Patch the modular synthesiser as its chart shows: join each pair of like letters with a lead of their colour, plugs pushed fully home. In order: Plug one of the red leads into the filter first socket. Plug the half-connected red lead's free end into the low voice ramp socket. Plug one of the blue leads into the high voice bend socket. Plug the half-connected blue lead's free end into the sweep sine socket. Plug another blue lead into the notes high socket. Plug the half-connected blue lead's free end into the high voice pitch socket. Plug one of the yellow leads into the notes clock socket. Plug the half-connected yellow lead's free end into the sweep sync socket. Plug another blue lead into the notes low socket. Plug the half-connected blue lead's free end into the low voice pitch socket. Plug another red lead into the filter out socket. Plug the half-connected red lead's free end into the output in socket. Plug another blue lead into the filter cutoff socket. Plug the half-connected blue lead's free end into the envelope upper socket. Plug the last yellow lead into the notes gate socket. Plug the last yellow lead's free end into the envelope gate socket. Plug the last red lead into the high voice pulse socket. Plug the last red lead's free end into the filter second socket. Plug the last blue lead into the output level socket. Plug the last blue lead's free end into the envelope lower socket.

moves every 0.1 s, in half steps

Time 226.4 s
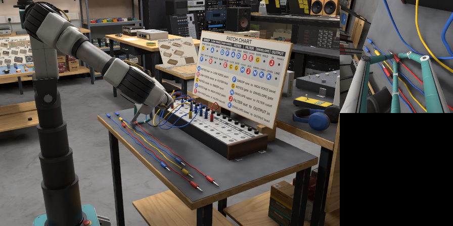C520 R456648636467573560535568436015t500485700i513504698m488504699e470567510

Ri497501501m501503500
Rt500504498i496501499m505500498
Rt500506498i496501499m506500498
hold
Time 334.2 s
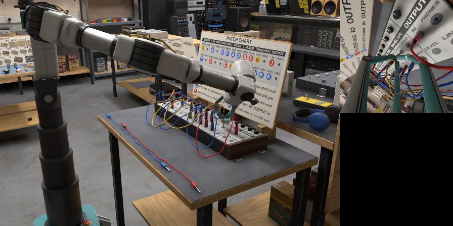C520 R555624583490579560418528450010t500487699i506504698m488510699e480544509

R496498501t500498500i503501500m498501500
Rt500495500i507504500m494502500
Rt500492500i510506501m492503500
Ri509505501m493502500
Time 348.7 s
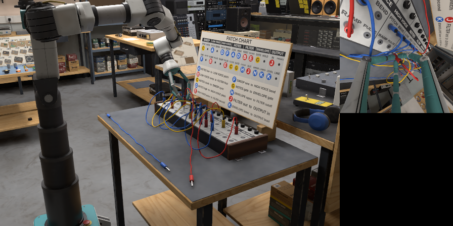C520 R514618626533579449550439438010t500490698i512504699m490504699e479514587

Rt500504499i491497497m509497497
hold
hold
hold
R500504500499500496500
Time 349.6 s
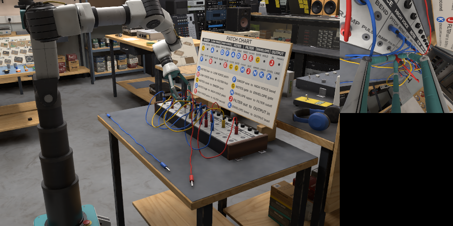C520 R514621626536577448548437439009t500491698i512504699m490504699e478517588

R500514500
R498514501
R498512501500500500500
R498508501
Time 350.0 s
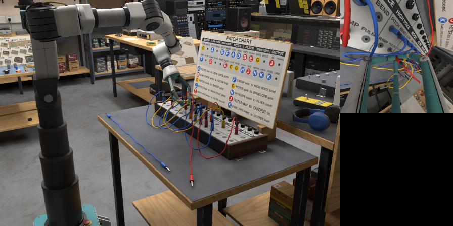C520 R515623626536576447547436440009t500491698i512504699m490504699e478519590

hold
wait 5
R498500501
hold
hold
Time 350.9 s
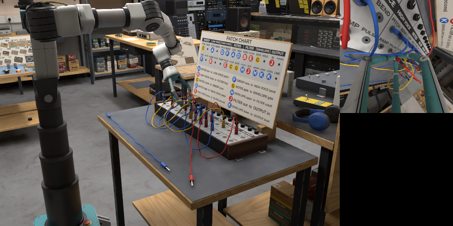C520 R515624626536577447547436440009t500491698i512504699m490504699e478520590

hold
R498502501
R498506501
Rt500499500i494499499m505499499
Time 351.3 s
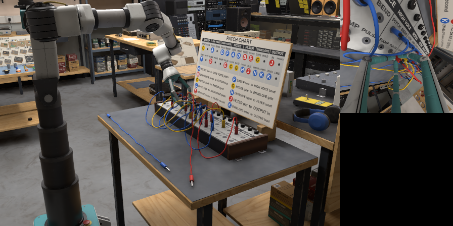C520 R515625626536577447547436440009t500491698i512504699m490504699e478520590

Rt500493501i501503500m497503500
R496500501t500488501i506506500m492506500
Rt500489501i507507500m492507500
Rt500492501i507506501
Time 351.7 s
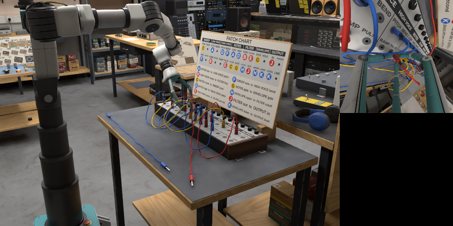C520 R515625626536577447547436440029t500479699i518511699m482510699e478520590

Rt500495501i503502501
hold
R497498499i499499500
R497498499503500503500m500499500
R499496498509500505500
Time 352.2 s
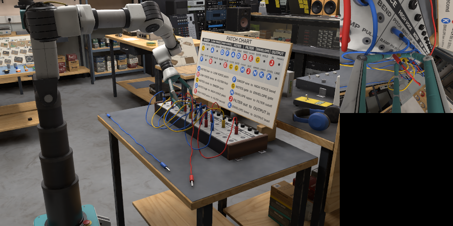C520 R515625626536577447547436440033t500476700i519512700m481512699e478520590

R501494497517500510500t500500499
R502490495524500516500t500501500
R501488493531500522500t500501500
R503484492536500524500
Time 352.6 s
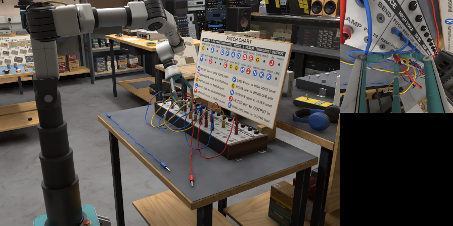C520 R515625625529585457553448433032t500477700i519511700m481511699e482517580

R503480492536500526500t500501500
R503476492538500525500
R503472490536500526500
R503470490536502524500
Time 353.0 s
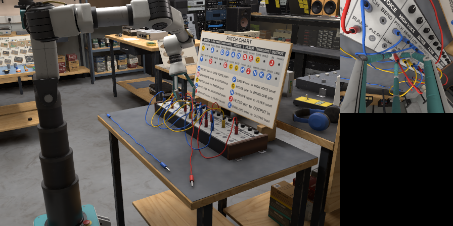C520 R515623625516596477559472424031t500478700i519511700m481511699e487515562

R503472492533502523500
R504474494530500520500t500503500i497498500m502499500
R502480495526500517500t500503499i496497499m503499499
R500484496520500513500t500507498i491494497m509495498
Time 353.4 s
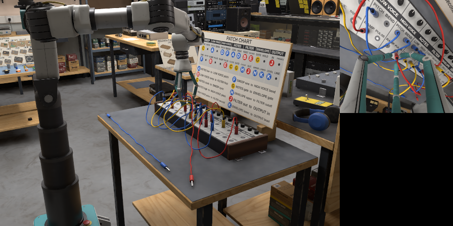C520 R515619625504600494560493421027t500480699i517510700m482510699e489517548

R499490498t500501500i499499500m501500500
R498492501506500504500t500503499i496498499m503498499
Rt500498501i504503501m497502501
Ri503502501m498501501
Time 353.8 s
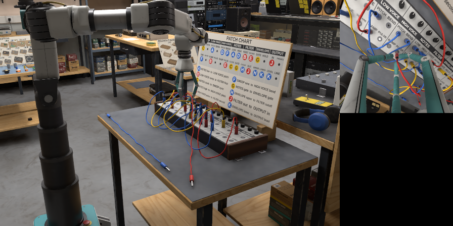C520 R515618625500600500561500420019t500483698i512507698m486508698e489518544

hold
hold
R499498498t500504500i496498500m504498500
R500498496
Rt500504500i496497500
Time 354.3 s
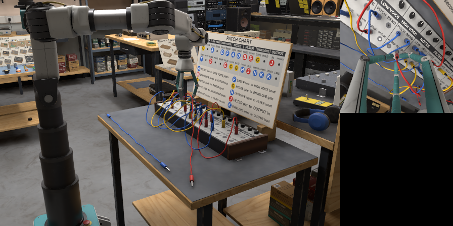C520 R515618625500600500561500420018t500485699i513508699m487508699e489518544

Rt500504500i496497500m504498500
Rt500504500i496497500
R497500503t500504500i496498500m504498500
R497510503t500504500i496498500m504498500
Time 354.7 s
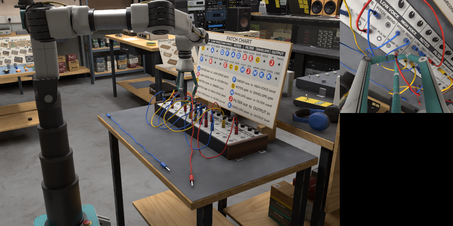C520 R515618624500600500561500420009t500489699i509505699m490506699e489518544

R497522503t500504500i496498500m503498500
R498530501t500504500i496498500m504498500
R498536501t500503499i495497498m504497498
R498538501t500507497i490494496m510494496
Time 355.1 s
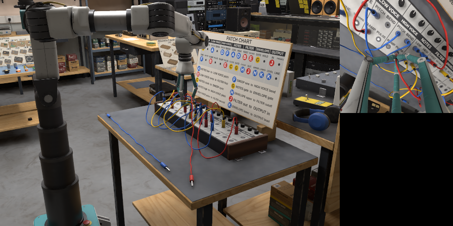C520 R515622625500600500560500420005t500492700i507504700m492505700e489520544

R498540501i490494495m510493495
R496534500i491495497m509494497
Rt500508497i490495496m510494496
R496516500t500509497i488494496m511493496
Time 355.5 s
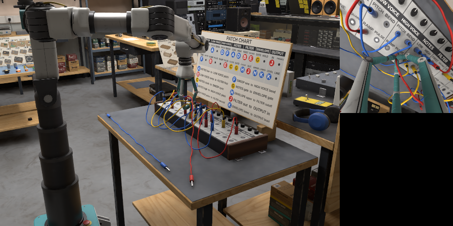C520 R516626625500600500560500420003t500492699i506503699m493505699e489522545

Rt500510497i487493495m513492495
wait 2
R496508500t500508497i488493495m512492495
R496502500t500500499i497499498m503497498
R496496500t500492500i507504500m494502500e501496502
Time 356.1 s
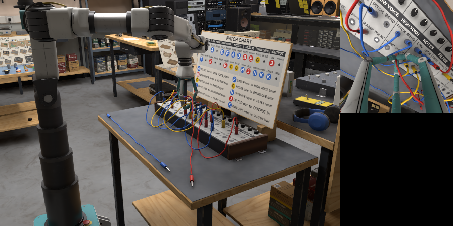C520 R516626625500600500560500420004t500491699i507503698m493505698e489522545

R496488500t500489501i510506501m491504501e500488500
R496470500t500489501i511507501m490505501e501482497
R496450501t500495501i506504501m495503501
R494424496t500499500i501501500
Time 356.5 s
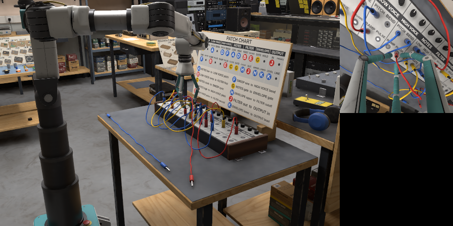C520 R515621625500600500561500420027t500480700i518510699m483510699e489519545

R495400487t500501500
R488388464500502500500
R482390438497504499500
R474410414493514494500
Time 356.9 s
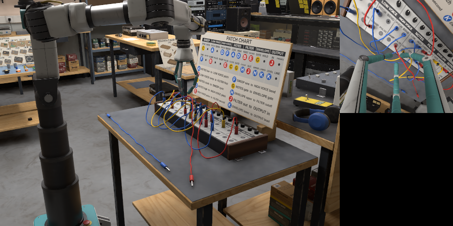C520 R514603618501600500559499419026t500481700i517510699m483510700e489510537

R468434401490526491500
R466456395488534486500e479452420
R466470395485540484500e477458427
R468480394484542483500e477464438
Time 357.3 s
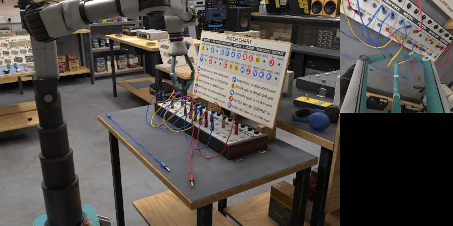C520 R510596602508600494545491411026t500481700i517510699m483510700e485501523

R469488396482544483500
R473494395484544483500
R475498396484544483500
R477502395484544483500
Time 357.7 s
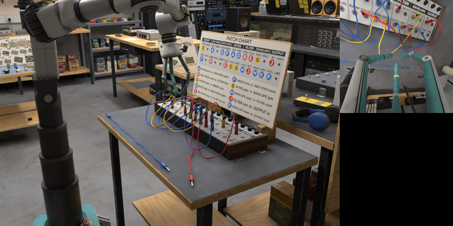C520 R506595581515597481516479404026t500481700i517510699m483510700e481498512

R479504394484544483500
R481508393482544483500
R485510394482544483500e480500456
R490514396482544483500e481502458
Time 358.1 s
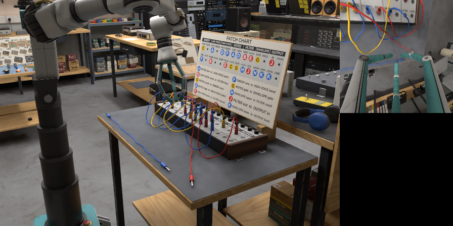C520 R503597562518593468489470405026t500481700i517510699m483510700e478497504

R493518397484544483500e482512460
R497522398484544483500e482534451
R504526397484544481500e483542448
R510532397484544481500e485540458
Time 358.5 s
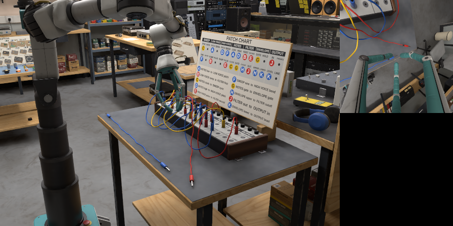C520 R504601543518588456462465414026t500481700i517510699m483510700e475501497

R515536399484544481500
R519542402484544483500
R523548407484542483500
R525556412484542481500
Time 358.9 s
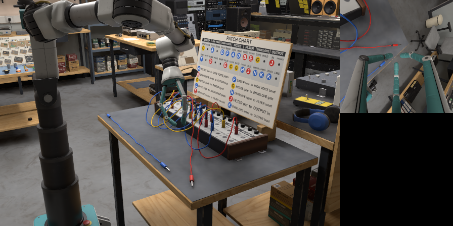C520 R507608526513582444439463430026t500481700i517510699m483510700e473506492

R527562418484542481500e506554498
R528574424484544481500
R528584430484542483500
R524598443488534486500
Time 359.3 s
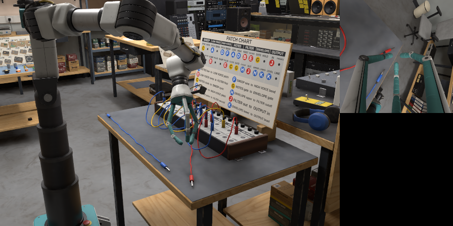C520 R512621513506575435420464452026t500481700i517510699m483510700e475515493

R521606455491522489500
R511598470495512493500e509566516
R506582483e505560513
R501552491e498544501
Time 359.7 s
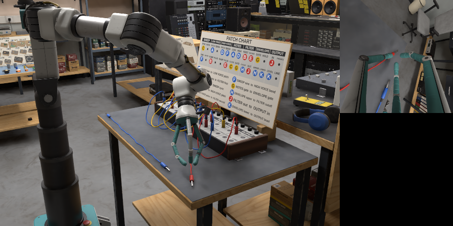C520 R514637507503573432415465459026t500481700i517510699m483510700e477525497

Re497522499
hold
hold
hold
hold
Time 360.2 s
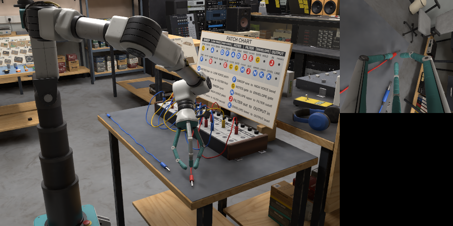C520 R514639507504573432415466459026t500481700i517510699m483510700e477528497

R499516492500506500500
R500534485500510500500
R501548482500510500500
R501548487
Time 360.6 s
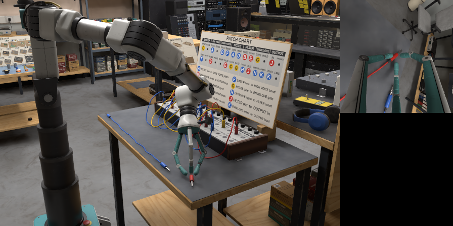C520 R514643505500573432414466463026t500481700i517510699m483510700e477530499

R499534492499504498500
hold
hold
Rt500501501i498499500m501498500
